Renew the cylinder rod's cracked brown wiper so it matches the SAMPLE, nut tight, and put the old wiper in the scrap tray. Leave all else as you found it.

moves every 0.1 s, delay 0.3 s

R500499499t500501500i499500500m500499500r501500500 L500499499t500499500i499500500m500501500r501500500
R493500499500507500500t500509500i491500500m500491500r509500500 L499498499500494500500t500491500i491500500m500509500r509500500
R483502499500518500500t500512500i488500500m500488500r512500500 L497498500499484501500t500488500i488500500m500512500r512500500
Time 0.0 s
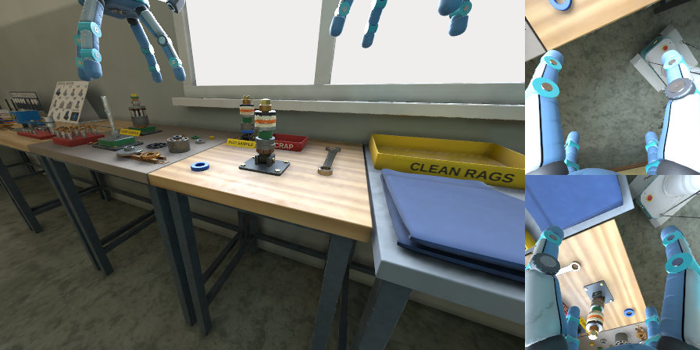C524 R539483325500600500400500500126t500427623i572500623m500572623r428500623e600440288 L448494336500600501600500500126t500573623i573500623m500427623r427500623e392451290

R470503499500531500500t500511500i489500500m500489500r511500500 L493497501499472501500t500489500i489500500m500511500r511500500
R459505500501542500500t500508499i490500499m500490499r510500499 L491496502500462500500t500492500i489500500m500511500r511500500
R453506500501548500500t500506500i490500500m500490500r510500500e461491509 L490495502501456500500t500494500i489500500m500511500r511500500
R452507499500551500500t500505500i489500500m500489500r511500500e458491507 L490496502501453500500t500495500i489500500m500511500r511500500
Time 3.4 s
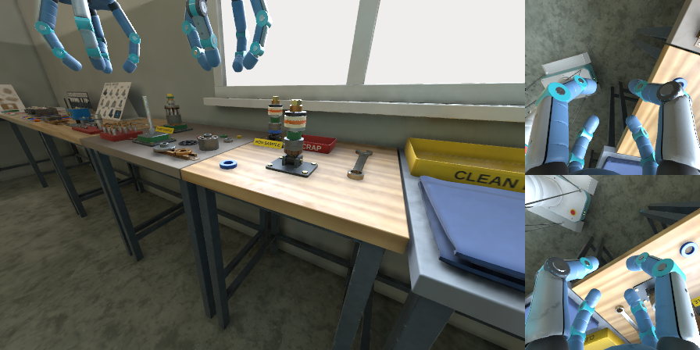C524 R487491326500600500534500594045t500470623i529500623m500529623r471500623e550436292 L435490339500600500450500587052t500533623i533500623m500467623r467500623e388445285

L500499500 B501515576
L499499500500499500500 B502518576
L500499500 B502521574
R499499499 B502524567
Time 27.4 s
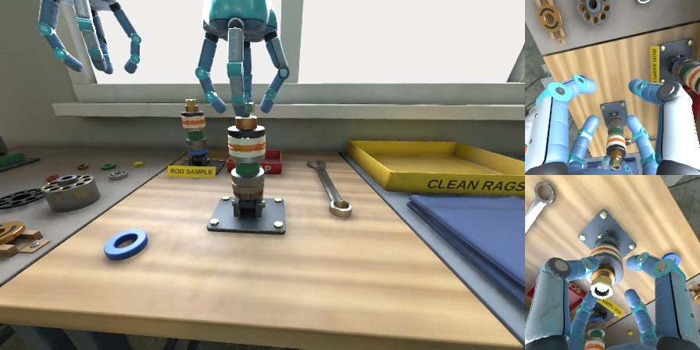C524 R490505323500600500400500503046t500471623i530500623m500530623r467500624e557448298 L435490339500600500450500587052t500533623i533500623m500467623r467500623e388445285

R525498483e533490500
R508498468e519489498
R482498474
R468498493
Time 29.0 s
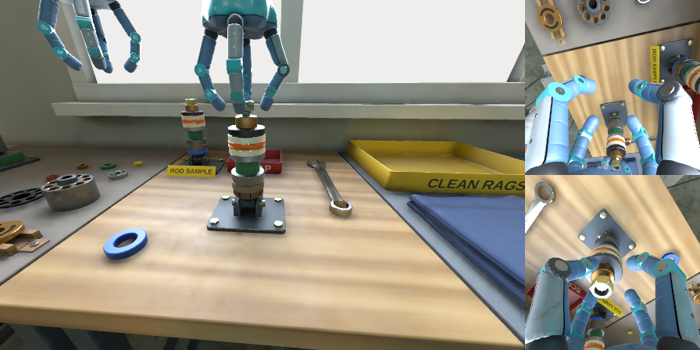C524 R490504322500600500400500503046t500471623i530500623m500530623r467500624e557448298 L435490339500600500450500587052t500533623i533500623m500467623r467500623e388445285

R525498482e533491501
R507498468e519492499
R482499475e491496498
R468498494
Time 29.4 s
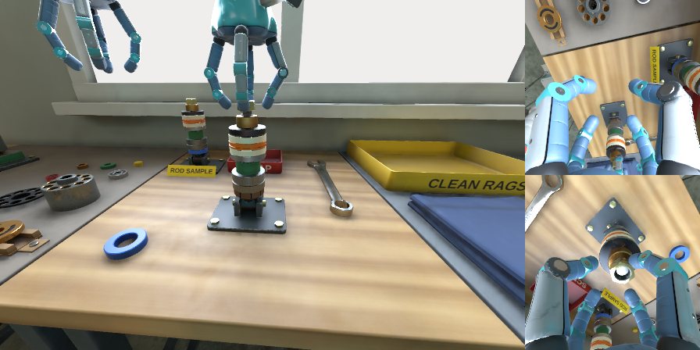C524 R494504330500600499400500503046t500470623i533500624m500530623r470500623e559450299 L435490339500600500450500587052t500533623i533500623m500467623r467500623e388445285

R476499516
R494499530
R518499524
R531499505
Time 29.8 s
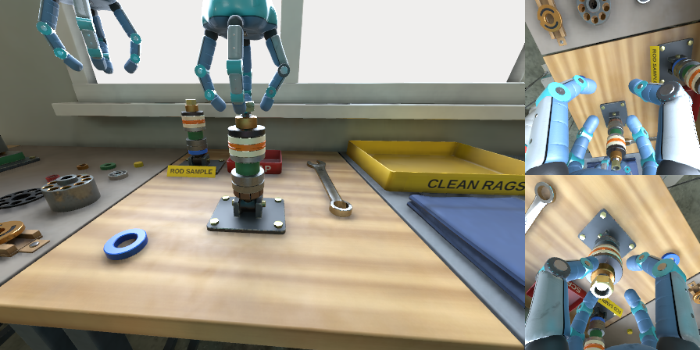C524 R490504323500600500400500503046t500470623i530500623m500530623r468500624e557448298 L435490339500600500450500587052t500533623i533500623m500467623r467500623e388445285

R525498482e532491501
R508498469
R491498483
R485498506
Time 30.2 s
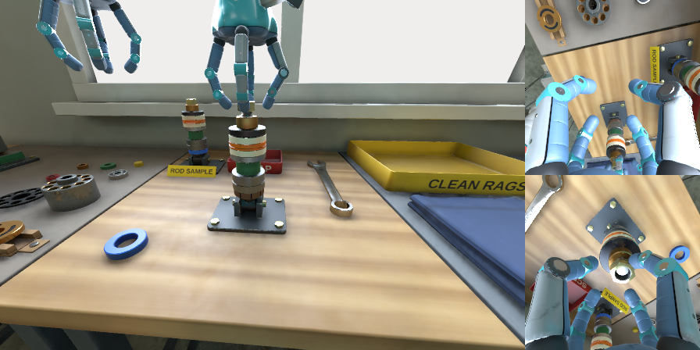C524 R494504330500600499400500503046t500470623i533500624m500530623r470500623e559450299 L435490339500600500450500587052t500533623i533500623m500467623r467500623e388445285

R489499511
R495499504
hold
hold
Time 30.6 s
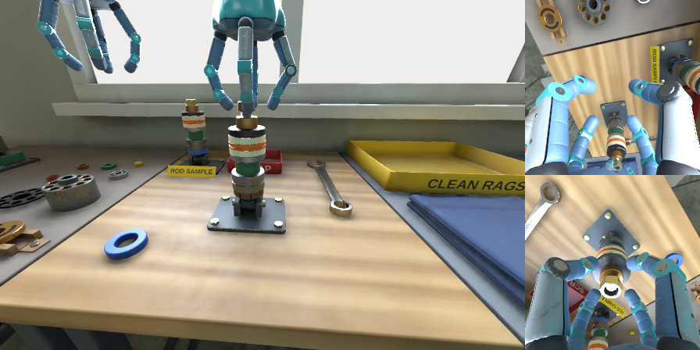C524 R493504325500600500400500503046t500470623i530500623m500530623r470500623e560448299 L435490339500600500450500587052t500533623i533500623m500467623r467500623e388445285

Rt500504500i496500500m500495500r505500500
Ri495500500
Rt500505500i495500500m500495500r506500500
Rt500505500i495500500m500495500r506500500
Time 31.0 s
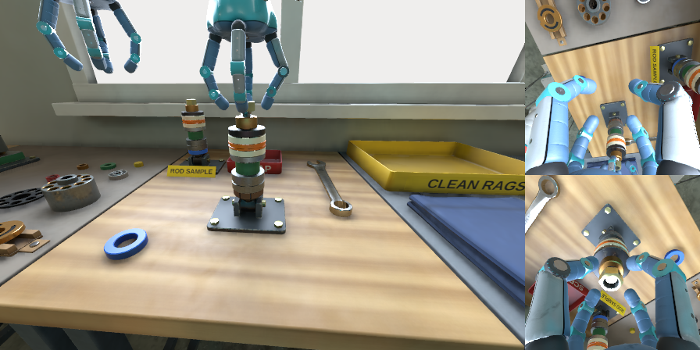C524 R492504326500600500400500503046t500470623i530500623m500530623r470500623e558449299 L435490339500600500450500587052t500533623i533500623m500467623r467500623e388445285

Rt500504500i495500500m500495500r506500500
Rt500504500i495500500m500495500r506500500
Rt500505500i495500500m500494500r506500500
Ri495500500m500494500r506500500
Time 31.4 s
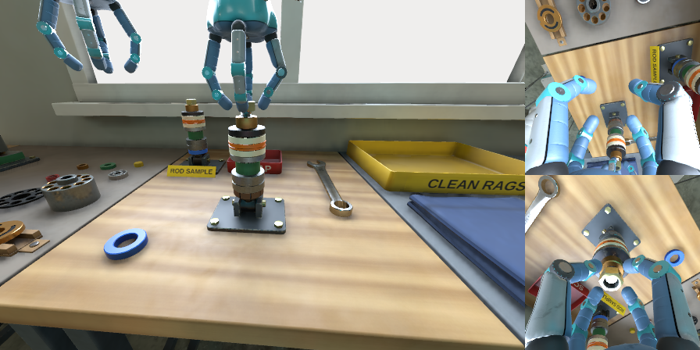C524 R492504326500600500400500503035t500476623i524500623m500524623r476500623e558449299 L435490339500600500450500587052t500533623i533500623m500467623r467500623e388445285

Rt500505500i495500500m500494500r506500500
Rt500499500i494500500m500499500r501500499
Rt500506497i492500496m500491495r510500495
Rt500516491i478500486m500477486r524500485
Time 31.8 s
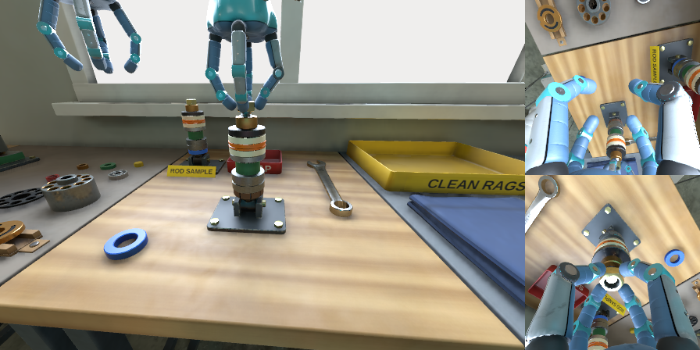C524 R492504326500600500400500503024t500481623i519500623m500518624r482500624e558449298 L435490339500600500450500587052t500533623i533500623m500467623r467500623e388445285

Rt500520489i473500482m500472482r529500482
Ri474500484m500474484
R500497499t500518490i475500484r527500483 L501498498
R501487499 L508499497
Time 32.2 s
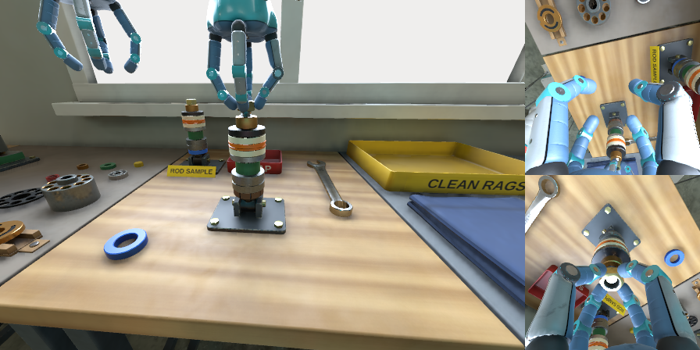C524 R492504326500600500400500503020t500482623i517500623m500516623r484500623e558449298 L435490339500600500450500587052t500533623i533500623m500467623r467500623e388445285

R503477497 L517500495
R511480491 L528500492
R521489484 L538501490
R532501477e539491497 L543502490
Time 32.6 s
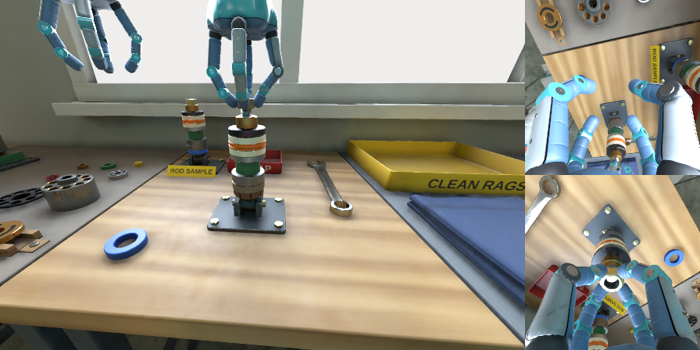C524 R492502326500600500400500503019t500483622i516500623m500516623r484500623e559448298 L436490339500600500450500587052t500533623i533500623m500467623r467500623e389445285

R539512471 L544502490
R541518469t500519489i473500482m500473482r529500481 L543501489
R540522470500500500500t500518490i475500484m500475484r527500483 L543502489
R534530474t500520488i472500481m500472481r530500480 L543502490
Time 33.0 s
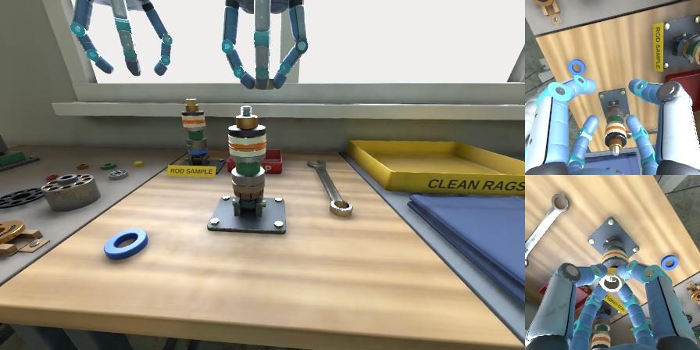C524 R501498320500600500400500503019t500483622i516500623m500516623r484500623e569444297 L451492336500600500450500587052t500533623i533500623m500467623r467500623e396445289

R528539479t500519489i473500482m500473482r528500481 L543502490501500500500
R518546486t500518490i475500484m500475484r527500483e515519501 L542502490
R509551492e505524505 L541503490
R503553496 L536508490
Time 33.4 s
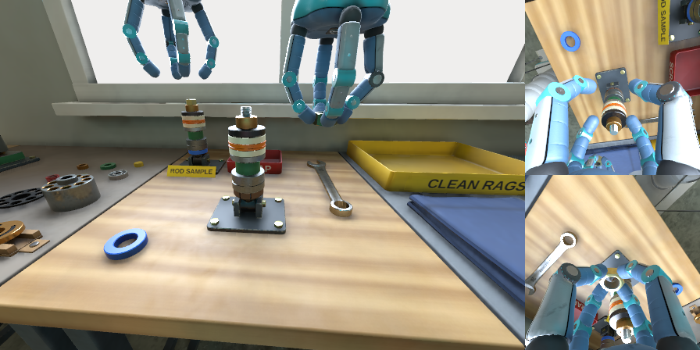C524 R517509308499600500400499503019t500483622i516500623m500516623r484500623e588447295 L470493332500600500450500587052t500533623i533500623m500467623r467500623e408444294

R501553498 L529514492
R500547500 L518523495
R499539500t500520488i472500481m499472481r530500480 L508529497
R499527500501500500500t500522486i469500478m499469478r533500476 L502527499
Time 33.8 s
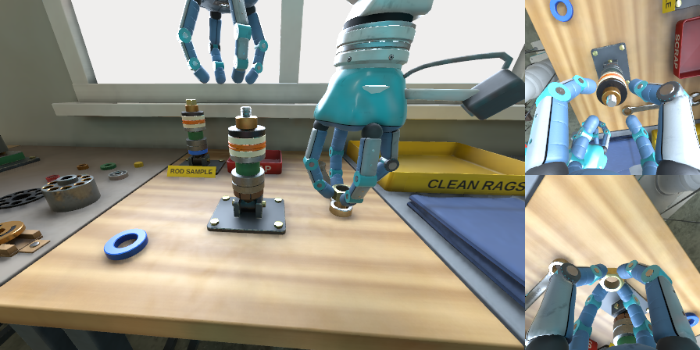C524 R523531304500600500400500503019t500483622i516500623m500516623r484500623e592457297 L488496328500600500450500587052t500533623i533500623m500467623r467500623e422445297

R500515499t500518490i475499484m499475484r527499483 L500520499
R500505499m499475484 L500510498
R500501499m499475484
Rm499475484
